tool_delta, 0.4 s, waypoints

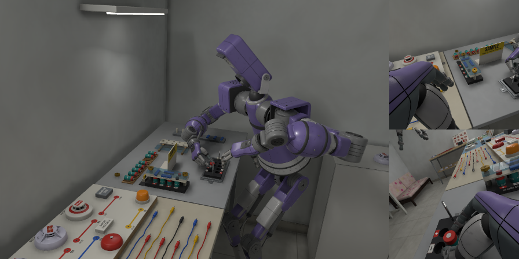R 120 716 1455, 78 55 -32, -38 0 -93, 16, tips 16 26 125, 15 69 126, 6 44 66, -10 42 59. L 199 520 1075, 10 91 41, 97 0 -24, 96, tips 15 12 123, 21 -106 124, 4 -106 125, -13 -107 122. Base. Camera 1582, 2 35 94, 100 -5 0

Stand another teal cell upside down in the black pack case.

R511500493t499500500i500499500m500501505r500499507 L500500500
